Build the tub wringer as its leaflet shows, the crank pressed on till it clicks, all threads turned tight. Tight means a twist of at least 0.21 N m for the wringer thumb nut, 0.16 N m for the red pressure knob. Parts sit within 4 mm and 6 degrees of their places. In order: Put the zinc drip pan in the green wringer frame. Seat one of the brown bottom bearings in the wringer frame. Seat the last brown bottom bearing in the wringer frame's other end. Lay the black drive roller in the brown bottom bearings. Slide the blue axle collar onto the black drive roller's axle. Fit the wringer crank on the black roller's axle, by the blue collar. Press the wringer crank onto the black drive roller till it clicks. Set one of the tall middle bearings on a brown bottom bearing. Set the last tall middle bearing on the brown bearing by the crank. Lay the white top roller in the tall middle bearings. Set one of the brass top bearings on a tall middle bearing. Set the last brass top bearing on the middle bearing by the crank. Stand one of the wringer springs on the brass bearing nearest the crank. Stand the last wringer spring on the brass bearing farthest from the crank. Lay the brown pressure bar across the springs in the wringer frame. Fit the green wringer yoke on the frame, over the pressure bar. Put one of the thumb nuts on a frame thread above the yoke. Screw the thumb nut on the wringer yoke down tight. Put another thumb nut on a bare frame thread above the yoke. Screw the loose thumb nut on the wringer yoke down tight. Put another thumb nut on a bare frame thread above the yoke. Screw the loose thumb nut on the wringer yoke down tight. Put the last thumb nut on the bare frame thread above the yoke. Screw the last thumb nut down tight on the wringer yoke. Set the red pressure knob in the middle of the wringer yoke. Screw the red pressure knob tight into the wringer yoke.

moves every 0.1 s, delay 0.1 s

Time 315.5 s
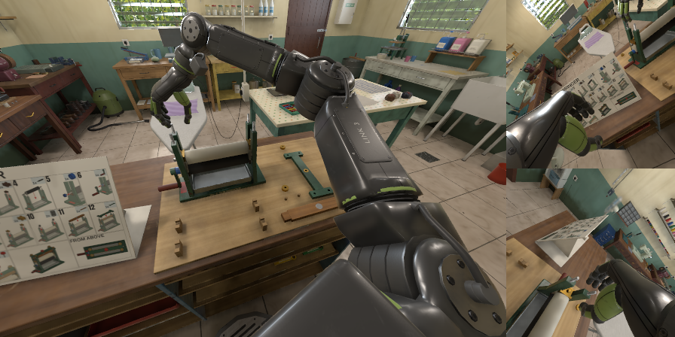C543 R444556362496599514405501469036t515521624i521572625m504573625r487572622l473574609e534526335 L382546252501600499530499405044t515482624i521424626m504423625r487423622l472421609e371552181 E467542

R555499501499495499500t501507499i500495500m500497500
R555499501498495499500t501513497i500492499m500496499
R554499501498495499500t500499500i500501500m500498500e538506496
R554499501498495499500e537505493
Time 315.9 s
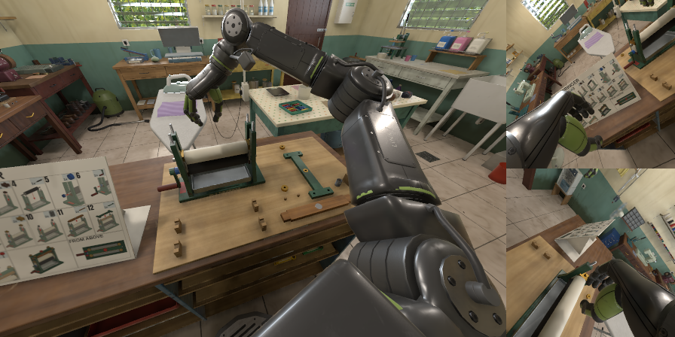C543 R467555362496599512407501462026t516528623i521568625m504571625r487572622l473574609e552529335 L382545252501600499530499405044t515482624i521424626m504423625r487423622l472421609e370552181 E467542

R555499501499495499500t499491502e536508492
R555500500499495499500e533509492
R555500501498495499500e531509490
R554503501498495498500e527508490
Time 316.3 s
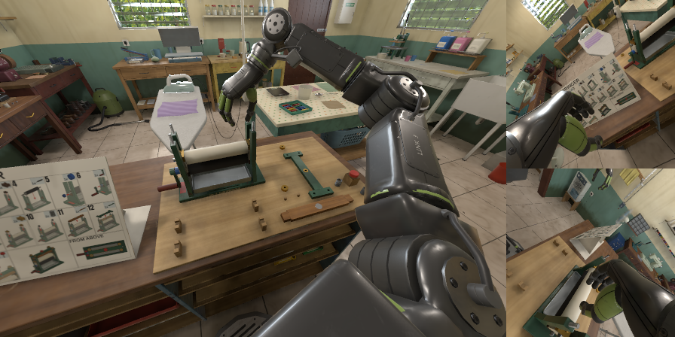C543 R490555363496599510410501456034t515522624i521571625m504571625r487572622l473574609e568533331 L382546252501600499530499405044t515482624i521424626m504423625r487423622l472421609e370552181 E467542

R553509501498495498500
R551514500499494499500
R549521500499495499500
R546527501498495499500
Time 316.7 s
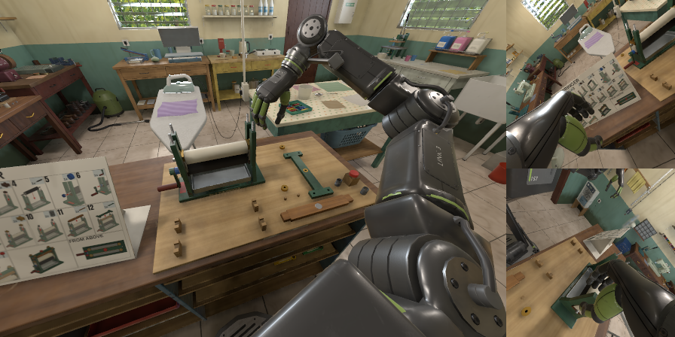C543 R512559363497600507414501449034t515522624i521572625m504571625r487572622l473574609e581538326 L381545252501600499530499405044t515482624i521424626m504423625r487423622l472421609e370552181 E467542

R544530501498495498500
R543530500499495498500
R543531500499495499500
R544531500499495499500
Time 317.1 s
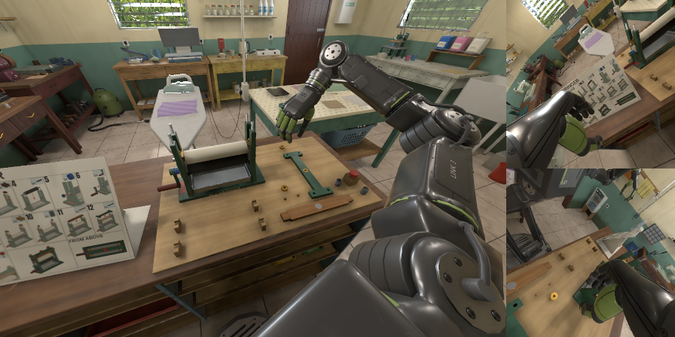C543 R532571363498600505418501442034t515522624i521572625m504571625r487572622l473574609e590545320 L381545252500600499530499405044t515482624i521424626m504423625r487423622l472421609e370552181 E467542

R543531500499495499500
R542531500499495499500
R543531500499495499500
R543530501499495499500
